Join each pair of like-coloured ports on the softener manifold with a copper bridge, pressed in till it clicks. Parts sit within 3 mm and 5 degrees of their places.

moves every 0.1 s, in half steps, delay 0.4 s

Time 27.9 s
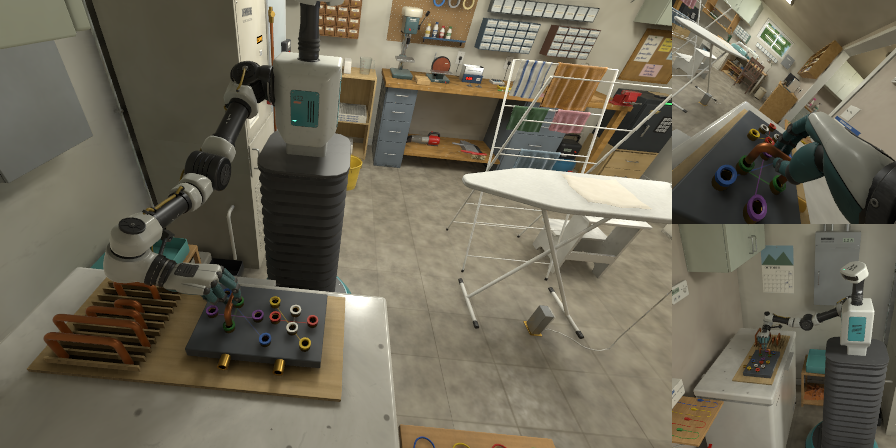C537 R450647364552585497585448498010t515535624i524560625m506559625r490543556l478542551e422606438

R502508504
R502508504
hold
R502498504t500521492i499493497
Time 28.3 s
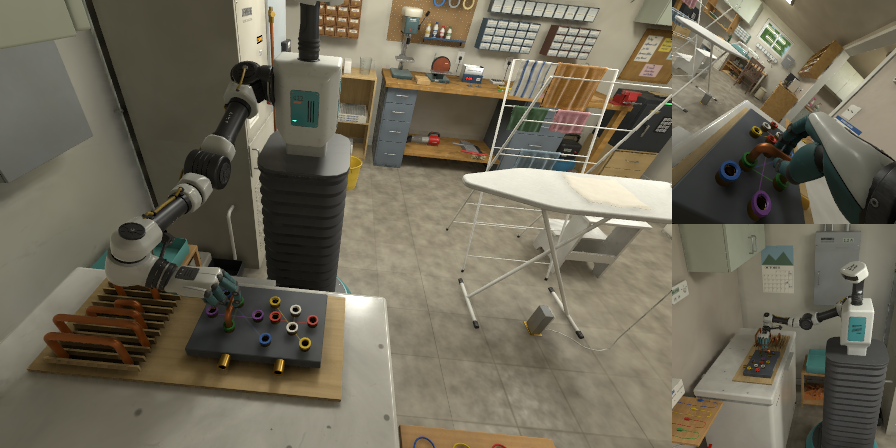C537 R450649364552585497585448498010t515535624i524560625m506559625r490543556l478542551e422604438

hold
hold
hold
Rt500511497i499496499m500494498
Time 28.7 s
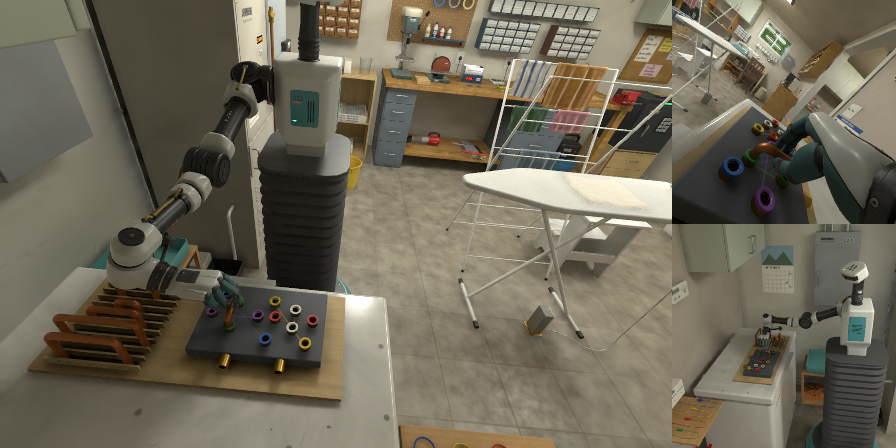C537 R450651364552585497585448498010t515535624i524560625m506559625r490543556l478542551e422602437

Rt500499500i500500501m500499500
Rt500498500i500502500m500502500
Rt500497500i500503500m500503500
hold
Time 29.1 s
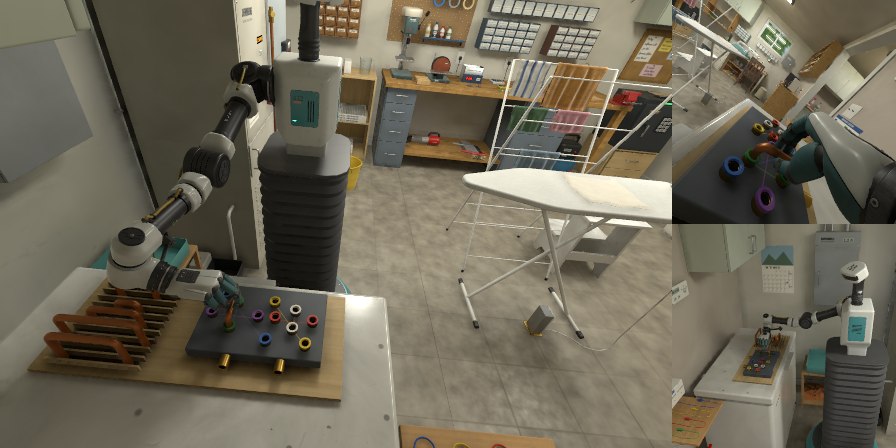C537 R450651364552585497585448498010t515535624i524560625m506559625r490543556l478542551e422602437

hold
Rt500499500r500500501l500500501
Rt500499500m500501500r500497503l500498504
R500490503r500498506l500499503
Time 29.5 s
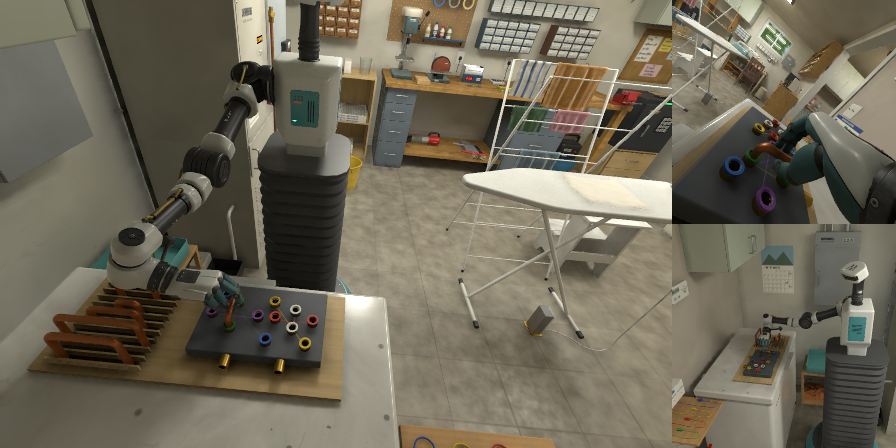C537 R450651364552586497586448498015t515532624i524562625m506562625r490543556l478542551e422602437

R495480504t500499500r500499504l501498505
R493474503501500506500r500500503
R497476505501502516500r500500502l500500503
R504480505504504522500l500500503
R507484505503504524500r500500502l500500502
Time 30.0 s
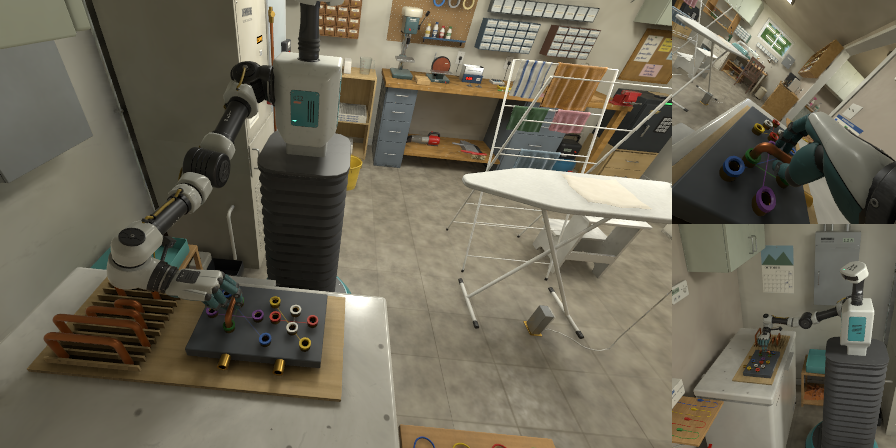C537 R450651364552586497585448498018t515531624i524564626m506563625r490541559l478540554e422602437

R506486502502504518500r500500502
Rl500500501
Rr500500502
hold
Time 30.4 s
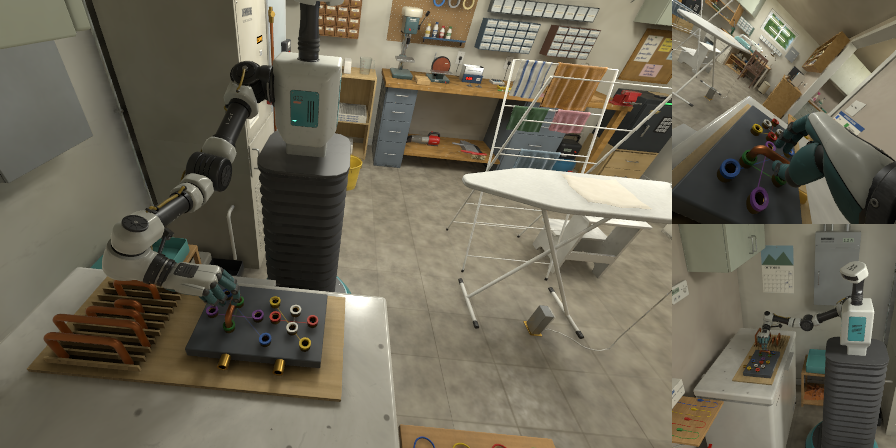C537 R448647364545590498589455497018t515530624i524564626m506564625r490541563l478540557e422608440

hold
Rt500504500i500494500m500495500
R503500502
R505504503i500494500m500495500
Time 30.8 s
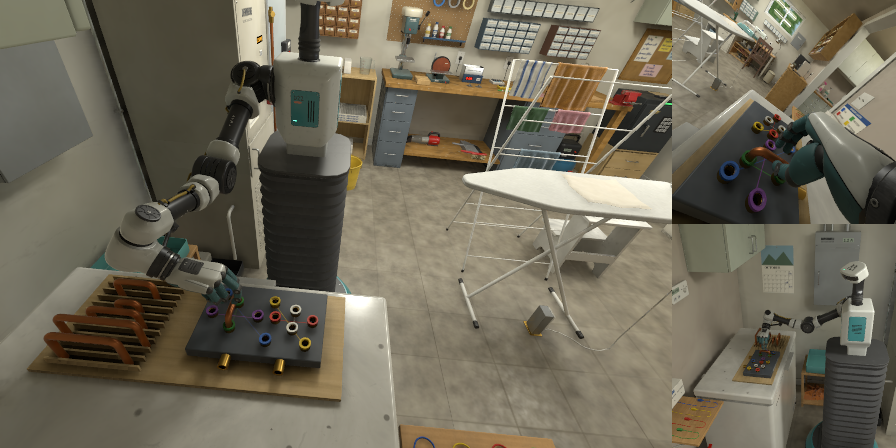C537 R449646364537593498593463495018t515530624i524564626m506564625r490541565l478539559e424610440

R506506502t500504501i500494500m500494500
R505506503t500503500i500494500m500495500
R503508502t500504500i500494500m500494500
R502510504t500506500m500495500
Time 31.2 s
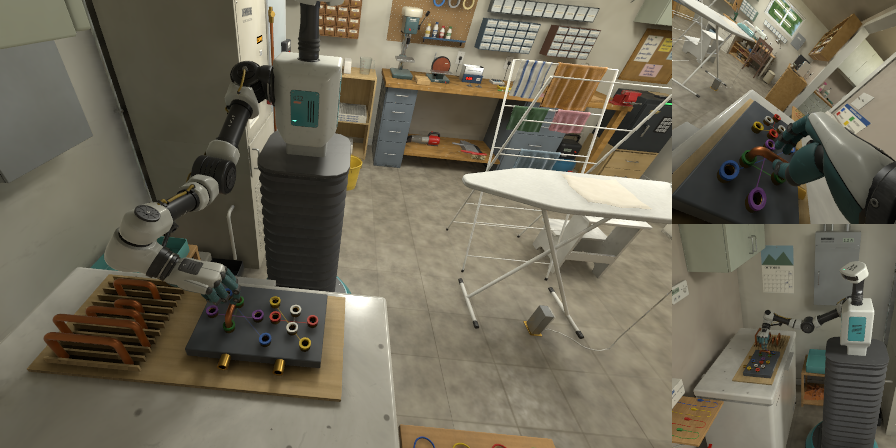C537 R448646364537593498593463495012t515533624i524560626m506560626r490541566l478539559e424610440

R500512503i499499499m500499499
R500516503t501507497i498495498m499495497
R500522503i498494498m499494497r500500499l501500499
R500524503t501504498
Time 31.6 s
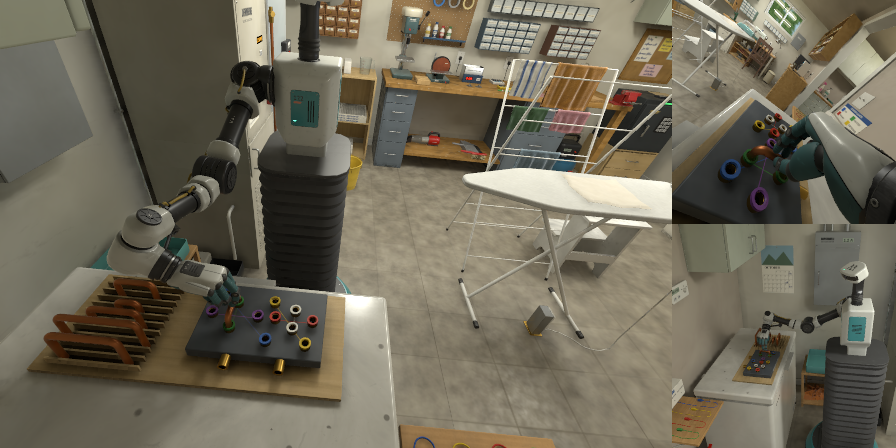C537 R449648364538593497593462495002t515537624i524553626m507555626r490541566l478539559e425609440

R499528504t501504498i499494498m500494498r500500498l501500498
R499532504l500500499
R499536504503500502500
R499540504
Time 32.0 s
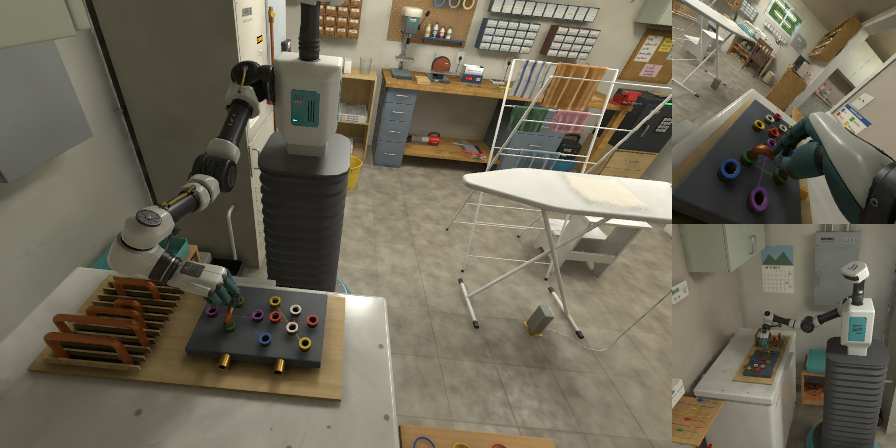C537 R449648364538592497592462495000t515540624i524553626m506555626r490541566l478539559e425609440

R502500497500500500500
hold
hold
hold
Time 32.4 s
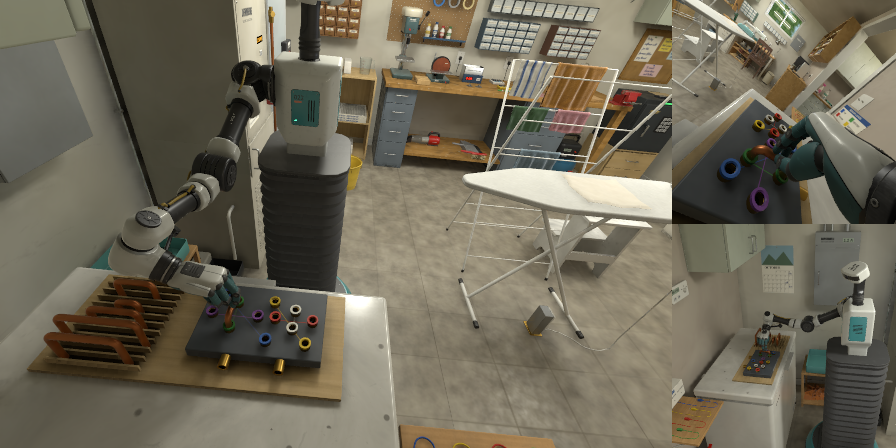C537 R449649364539592497592461496000t516540623i524553626m507555626r490541564l479539558e425607439

hold
hold
R502482501
R499462502500502500500t499499500i499501500m499500499
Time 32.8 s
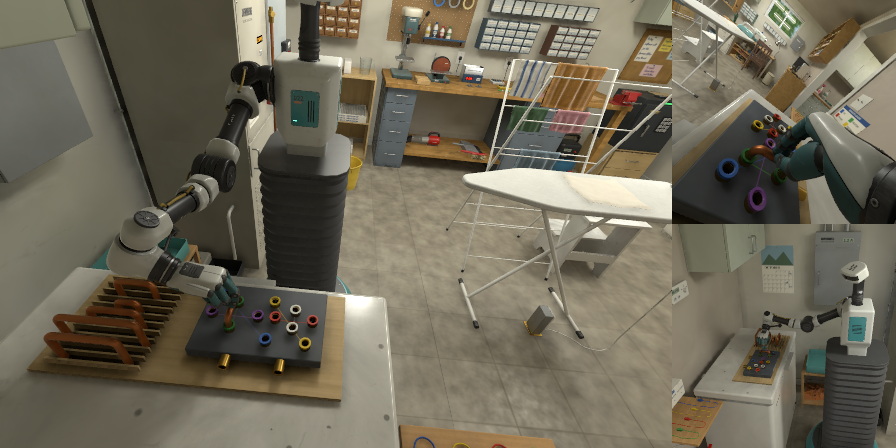C537 R449648363539592497592461496000t517541623i524551625m507554626r490541564l479539558e425608439

R484456501500512500500t499491501i501510500m500509500r500500501l500500501
R469468505498522499500t499486502i501517501m500516501r500500502l500500502
R457484506498532499500t500487501i500516500m500514501
R450492504497536498500
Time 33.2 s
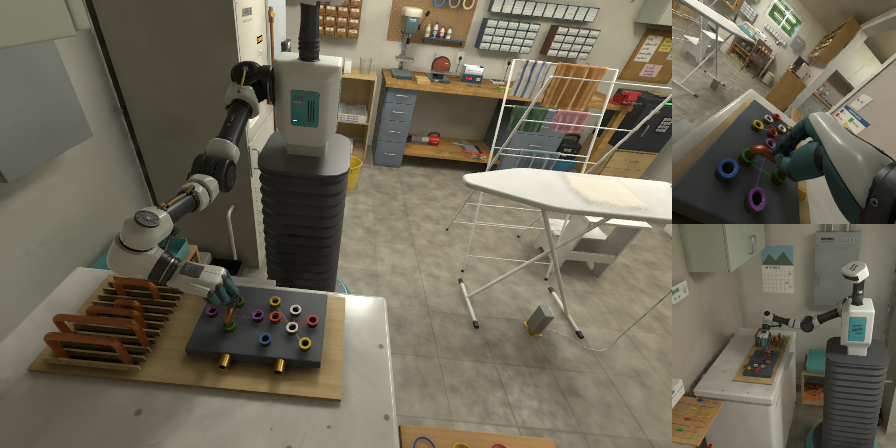C537 R449648363539592497592461496000t516541623i524550625m507552625r490541564l479539558e425608439

R449498503497538498500t500496500
R449498503497538498500i500501500
R450500504498538496500
R449500503498540496500
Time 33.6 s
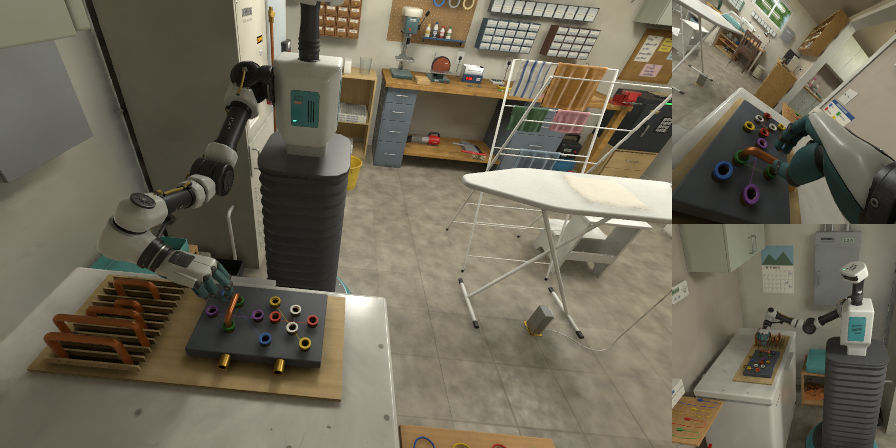C537 R444641363538592491591461484020t515530624i524564626m506565625r490541565l479539559e420615445

R449500503497540498500
R449498503497540498500
R450498501497538498500
R450498501497538498500
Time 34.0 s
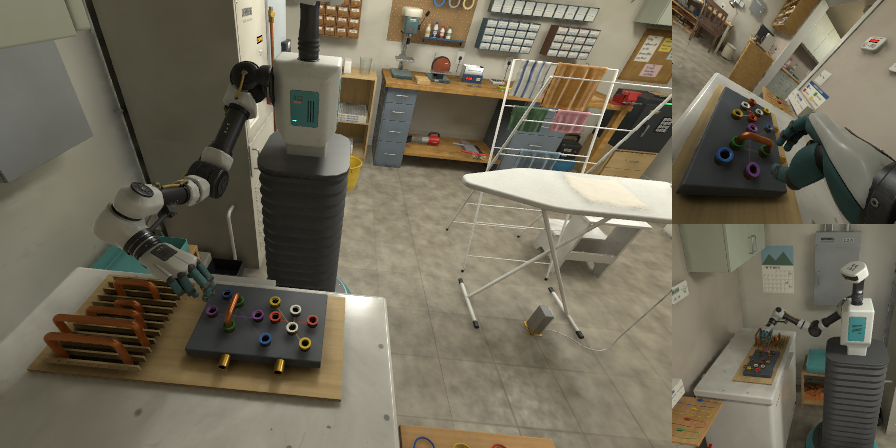C537 R432642363536591479582458460027t515526624i524568625m506568625r490541566l479539560e411624457

R450498501497538498500
R449498503497538498500
R449500503497538498500
R450500501497540498500
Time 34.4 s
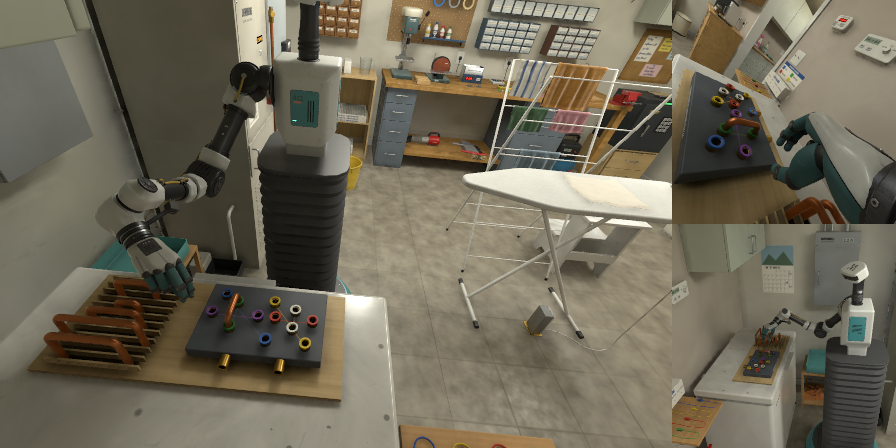C537 R423642363531590469569456443027t515525624i524568625m506568625r490541566l479539560e406628464

R452498502497540498500
R452498502496538499500
R450498501496538499500
R451498500497538498500
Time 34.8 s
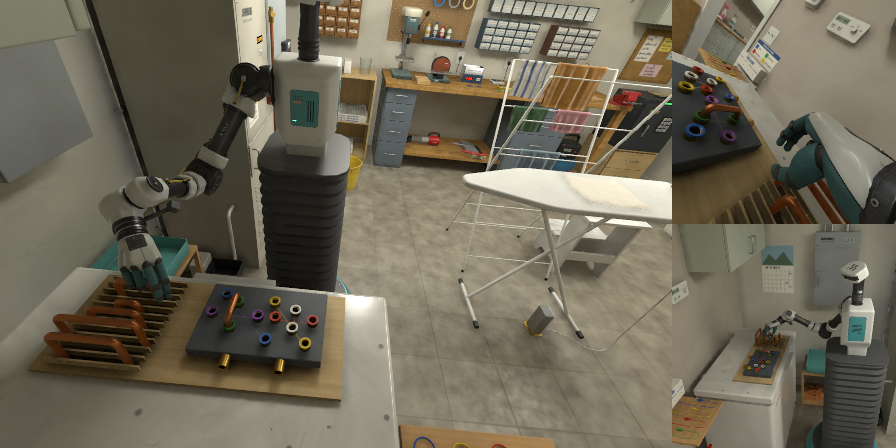C537 R412642362524589461552454428027t515525624i524568625m506568625r490541566l479539560e402631472

R451498500497540498500
R450500501497540498500
R454498502497538498500
R457498501498534499500
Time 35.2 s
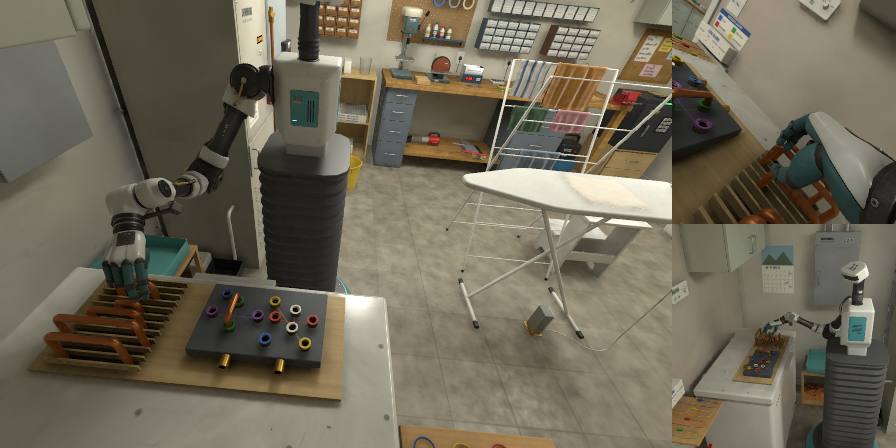C537 R402642362514587453531452418027t515525624i524568625m506568625r490541566l479539560e401634479

R467498501498526499500
R476498500497520500500
hold
hold
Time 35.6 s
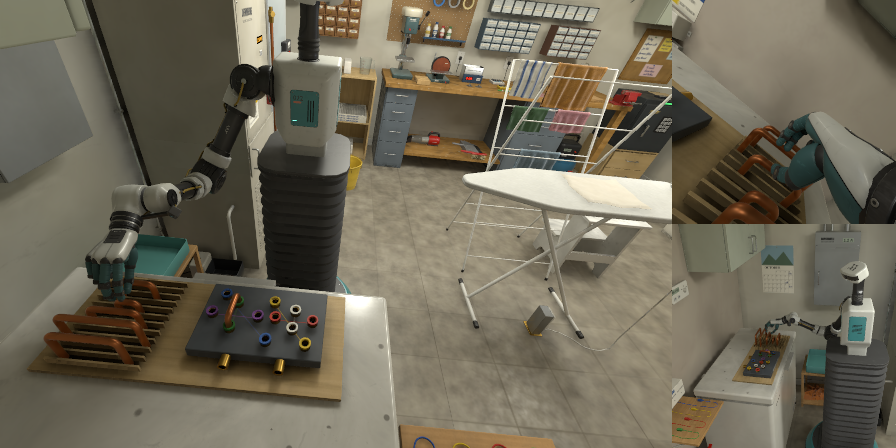C537 R391642362503586449507449414027t515525624i524568625m506568625r490541566l479539560e403636481

hold
hold
R502496501
hold
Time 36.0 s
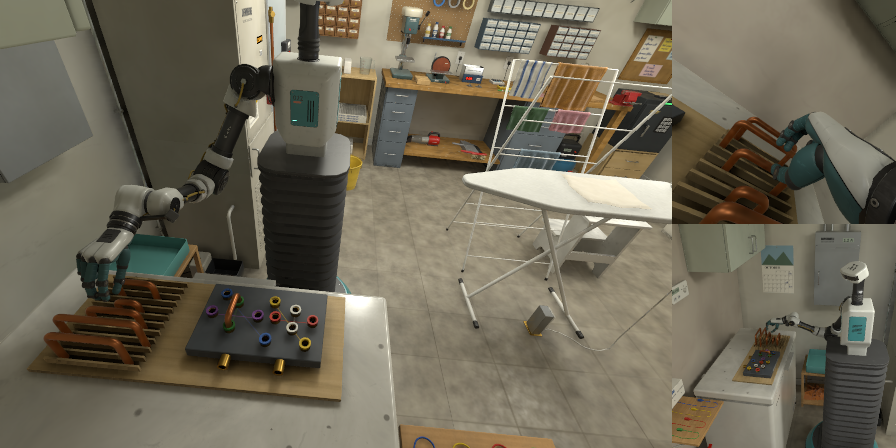C537 R385643361497586448495448415027t515525624i524568625m506568625r490541566l479539560e405637482

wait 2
R502512501
R501528498501500498500
R502540494
R503534490
R501528488
R501520488
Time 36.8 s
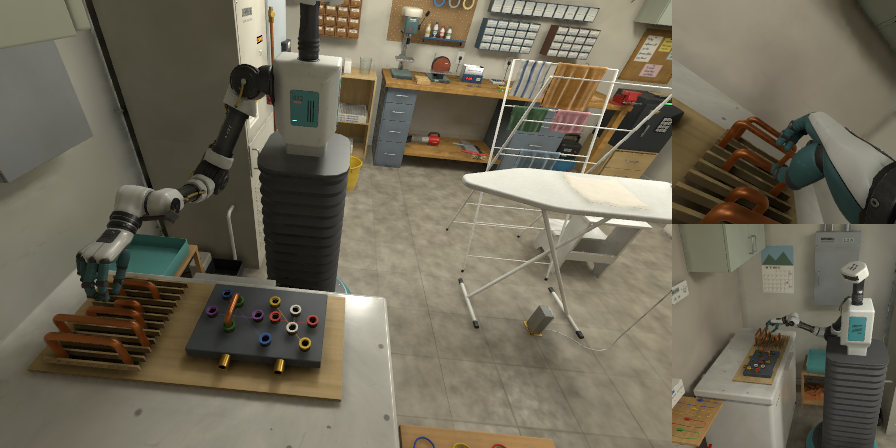C537 R385644361496586448495448415027t515525624i524568625m506568625r490541566l479539560e405637482

R502510494
hold
hold
hold
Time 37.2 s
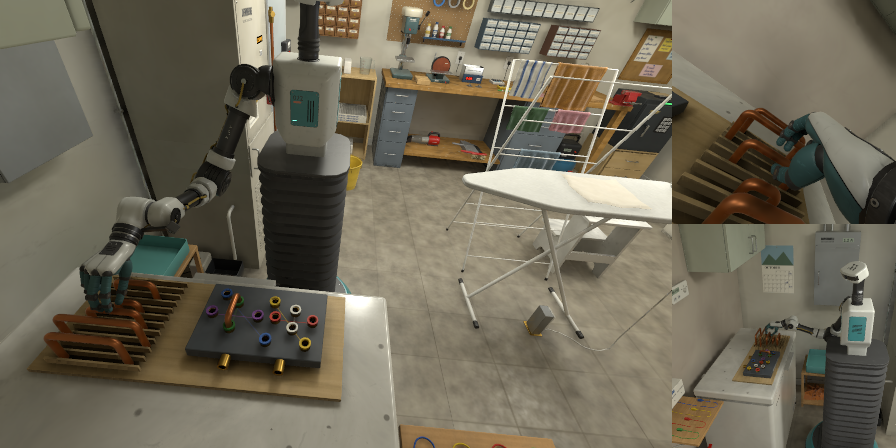C537 R385651359497586449494449414027t515525624i524568625m506568625r490541566l479539560e407637481

hold
Rt500505500i500495500m500495500
hold
Rt500505500i500495500m500495500
Rt500504500i500495500m500494500
Rt500504500i500495500m500495500
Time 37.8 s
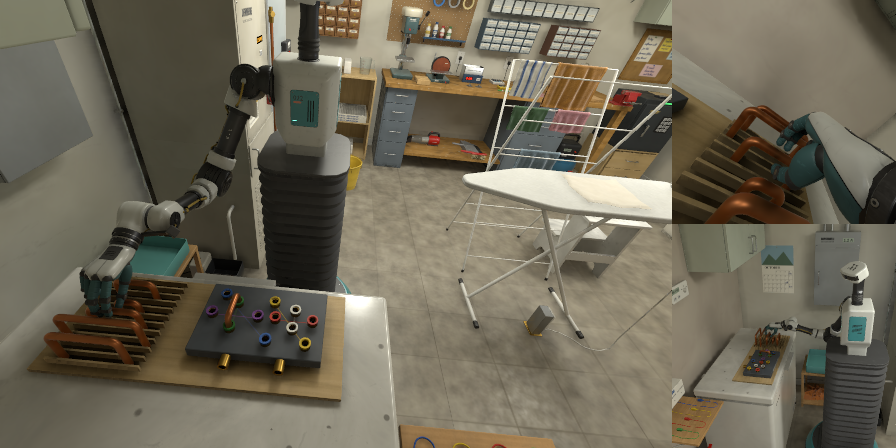C537 R385653358497586449494449414027t515526624i524568625m506568625r490541566l479539560e408637480

Rt500504500i500494500m500494500
Rt500499500i500494500m500499499
R502498501t500505499i499497499m500497498
Rt501514495i498495497m500493496r500500498l500500498
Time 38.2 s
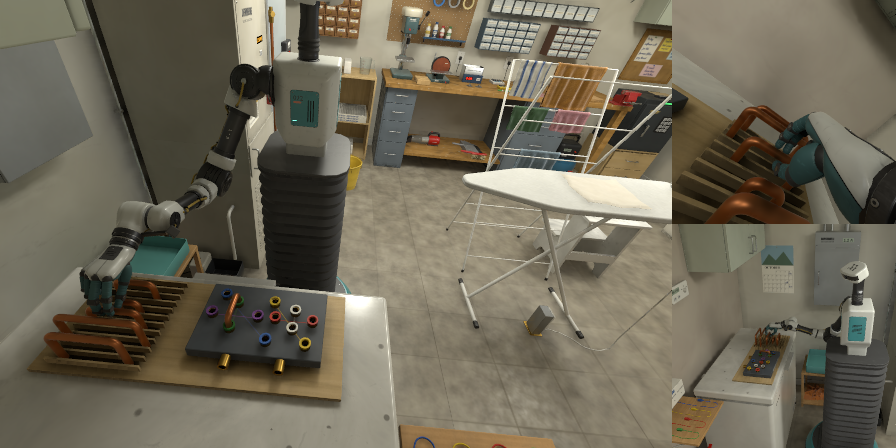C537 R385653358497586449494449414015t515531624i524561626m506561626r490541566l479539560e408637480

Rt502523492i498492496m499490496r500500497
R503490502t503523491i498490495m499489495l501500497
R502472501i498489496r500500497
R502448501t503521492r500500497l501501498
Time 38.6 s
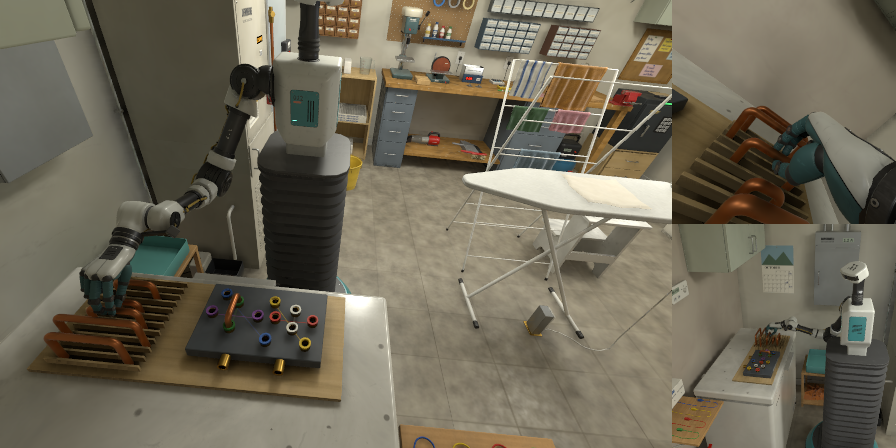C537 R385652358497586449494449414012t515531625i524558626m506559625r490541566l479539560e408637480

R502426501l500500498
R503408502r499500497l500500498
R503396502
R515400510502506501500t502521492i499489496r500501497l500501498
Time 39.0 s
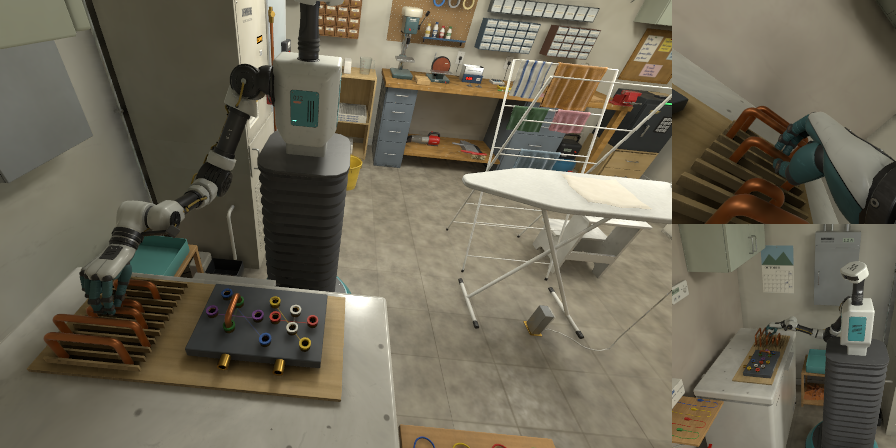C537 R385651358497586449494449414009t515534624i523559625m506558625r491541563l479539557e408637480

R537418524502514501500
R560450540500522500500
R576478552500528500500r499501498l500501498
R572496551500530500500
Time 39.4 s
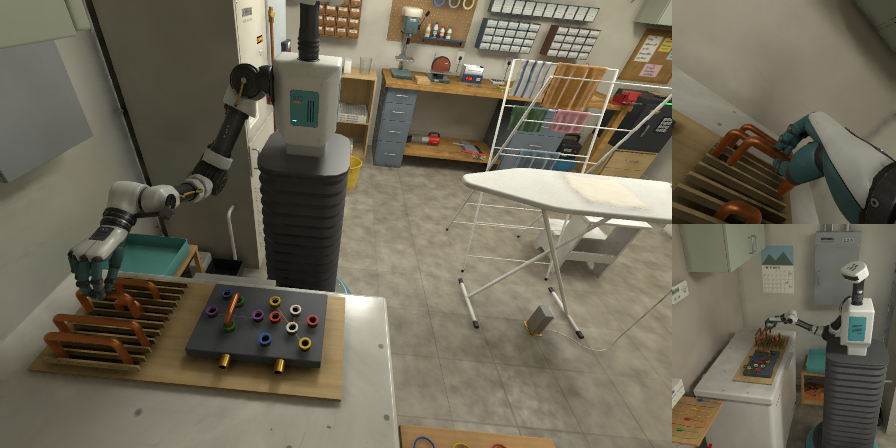C537 R385633358497586449494449414010t515534624i523559625m506558625r490540559l479540554e404634476

R557502541500524500500
R536502526500514500500
R515500513
R504498505500502500500
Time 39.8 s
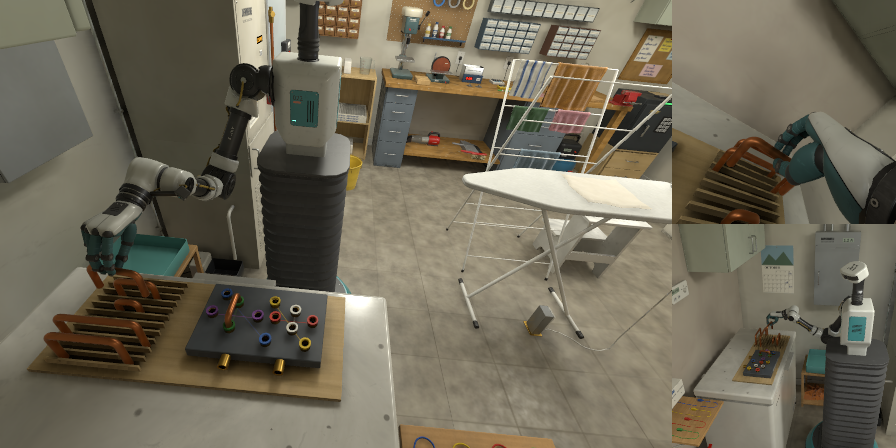C537 R394625365490586450484449416009t515534624i524558625m506558625r490542557l478541553e415638476

hold
hold
hold
hold
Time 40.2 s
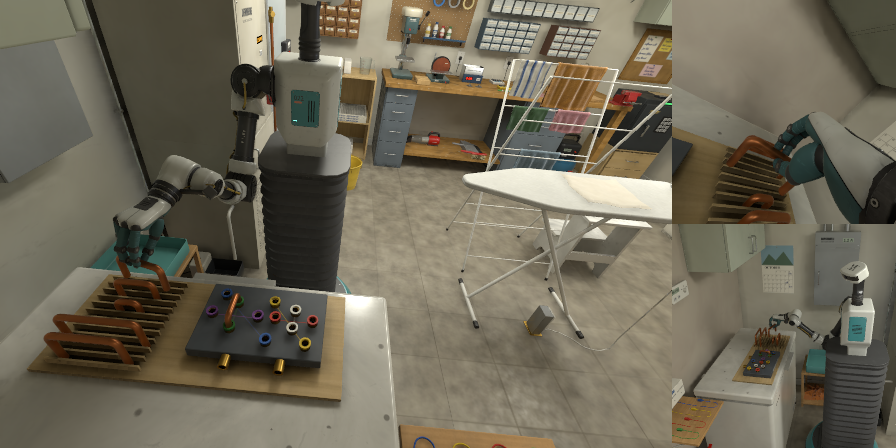C537 R402625370485586451474449418009t515534624i524558625m506558625r490542556l478542551e429642478

R504496501
R506496499
hold
hold
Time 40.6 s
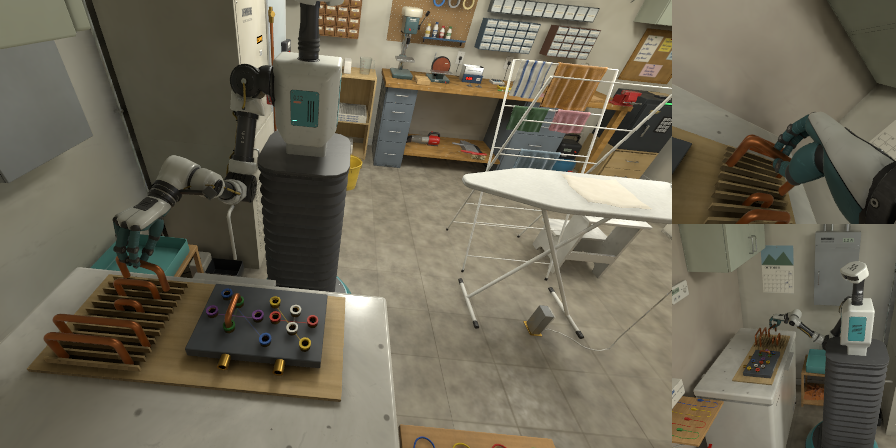C537 R402626370485586451473449418009t515534624i524558625m506558625r490542556l478542551e430642478

hold
B499502505
B495506518
B490512537
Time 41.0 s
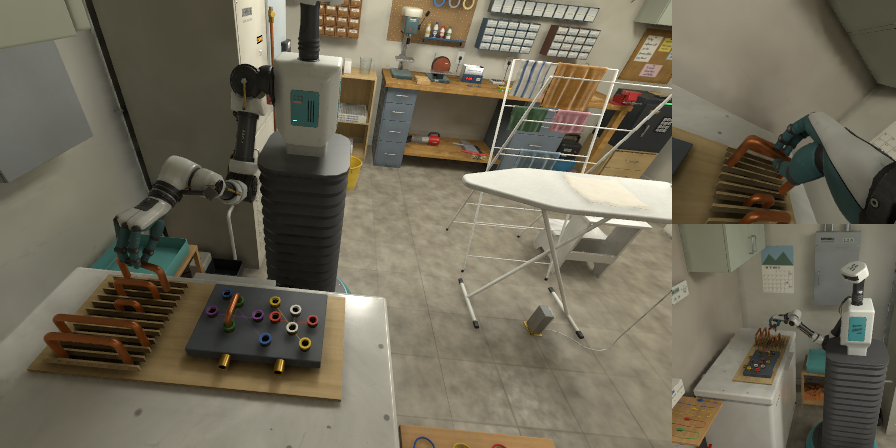C537 R402626370485586451473449418009t515534624i524558625m506558625r490542556l478542551e430642477

R507494505 B485517553
B483521562
B483521562
B485518554
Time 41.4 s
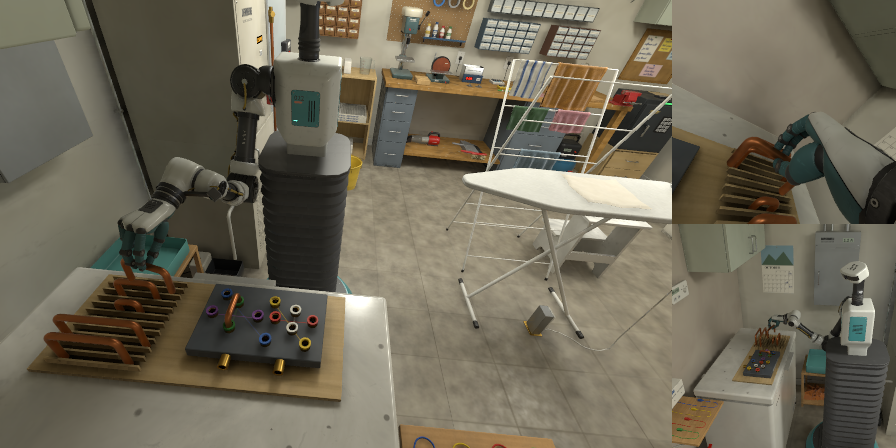C537 R407626368486586451476449417009t515534624i524558625m506558625r490542556l478542551e432642477

B489512539
B495506520
hold
hold
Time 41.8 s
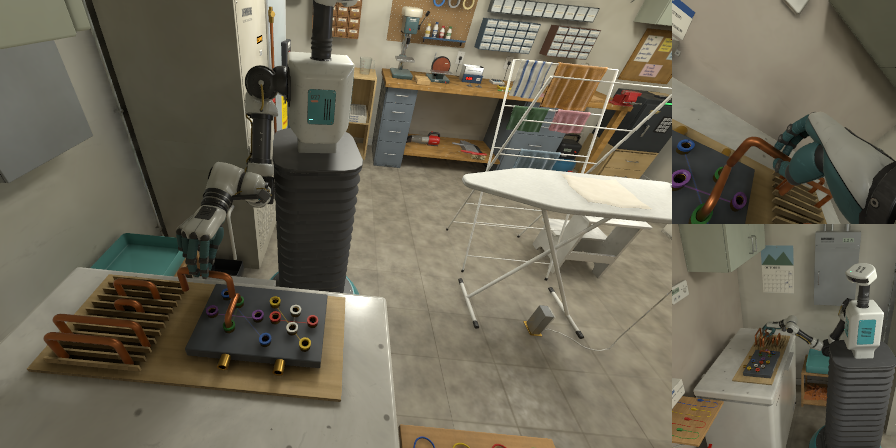C537 R443625365495586449491449415009t515534624i524558625m506558625r490542556l478542551e446642476

hold
hold
hold
hold
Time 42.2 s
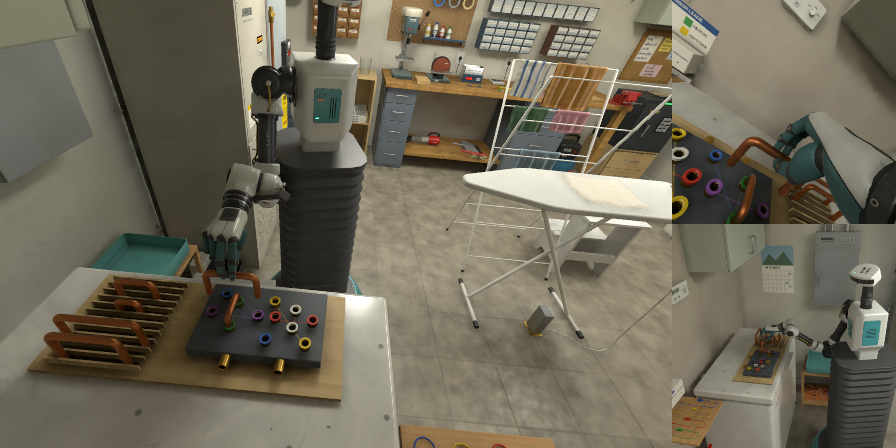C537 R452626365497586449495449414009t515534624i524558625m506558625r490542556l478542551e452642475

hold
hold
R500512503
R500530503
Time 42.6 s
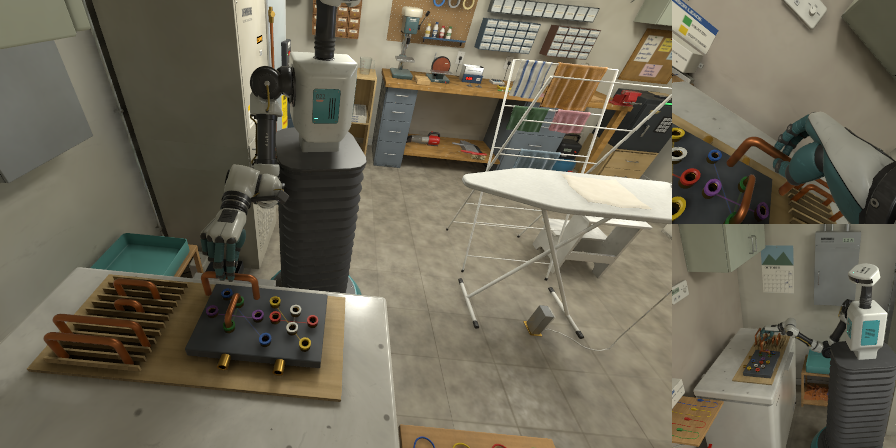C537 R452626365497586449495449414009t515534624i524558625m506558625r490542556l478542551e452642475

R500550503500498503500
R500554503
R500548503500498503500
R500534503
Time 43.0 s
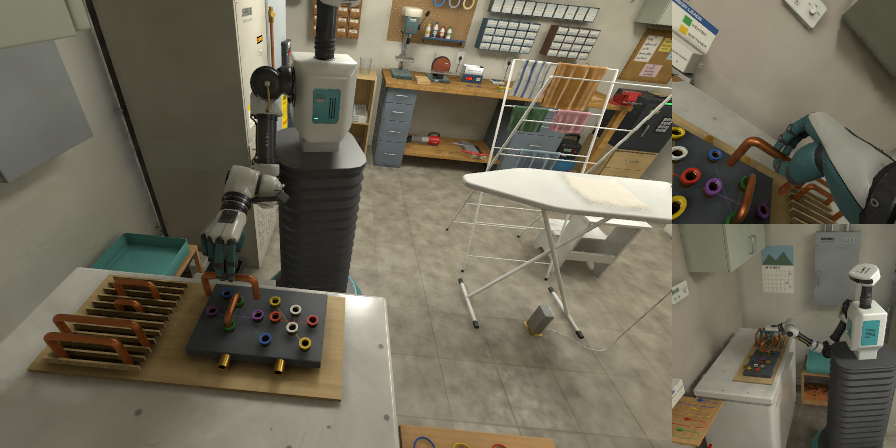C537 R452627365497586449495449414009t515534624i524558625m506558625r490542556l478542551e452642476

R500516503
hold
hold
R502496501
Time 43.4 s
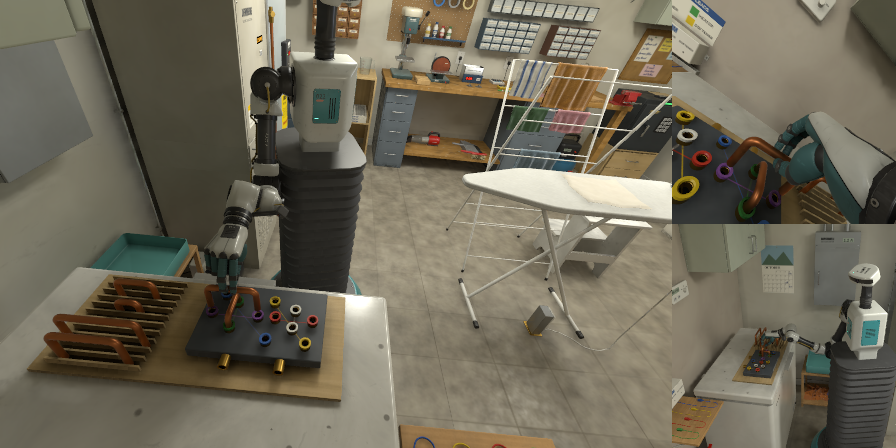C537 R451638365497586449497449414009t515534624i524558625m506558625r490542556l478542551e450644481

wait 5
R499494502
hold
hold
Rt501521492m500490496r500501500
hold
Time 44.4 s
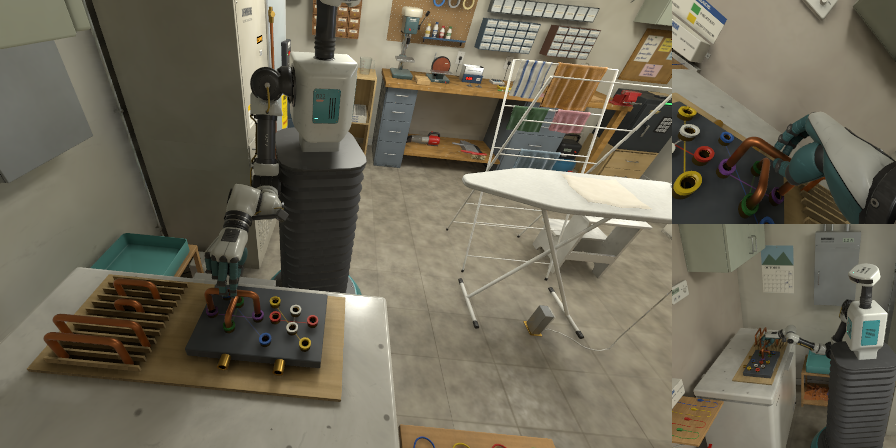C537 R451639365497586449497449414009t515534624i524558625m506558625r490542556l478542551e450644482

hold
R503498502
R505502503499502502500
R505506503
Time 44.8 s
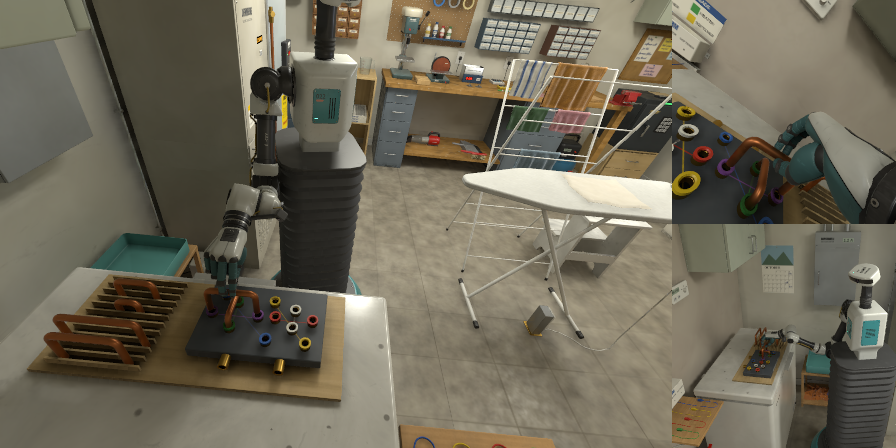C537 R451639365497586449497449414009t515534624i524558625m507559626r490542556l478542551e450644482

R505508503
R503508502500500500500
R503508502
R502508501
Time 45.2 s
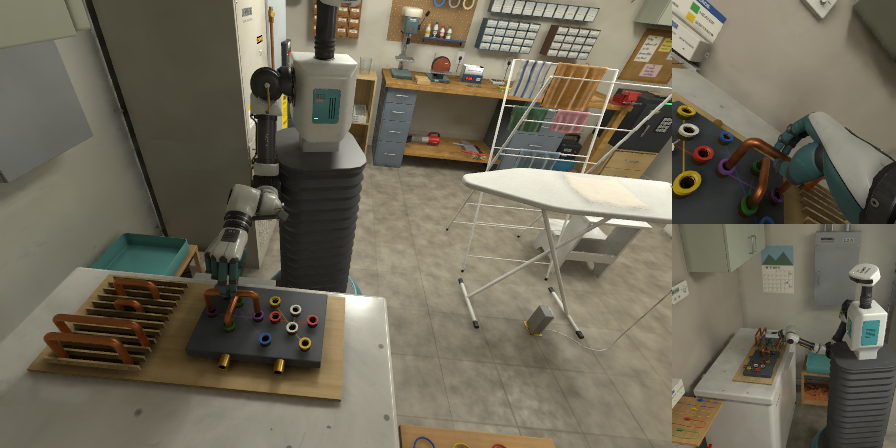C537 R451640365496586449496449414009t515534624i524558625m507559626r490543556l478542551e451644482

R502512501
R502496501
R503494502
hold
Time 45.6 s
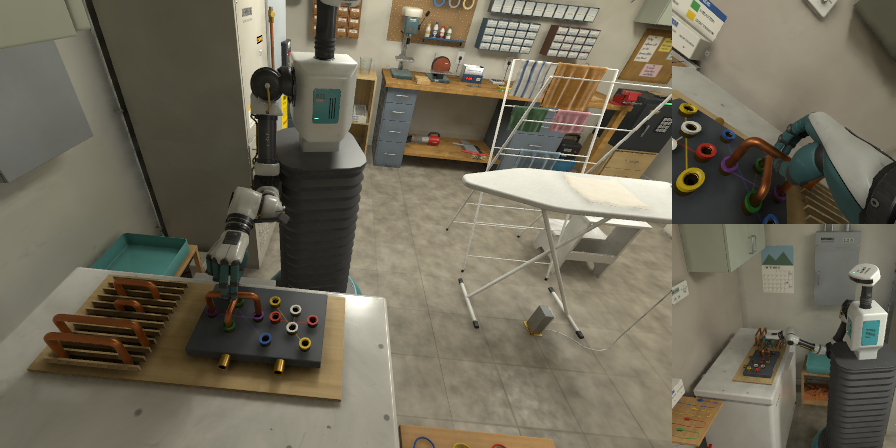C537 R451642365496586449496449414009t515534624i524558625m507559626r490543556l478542551e451644483

hold
hold
hold
R502492501
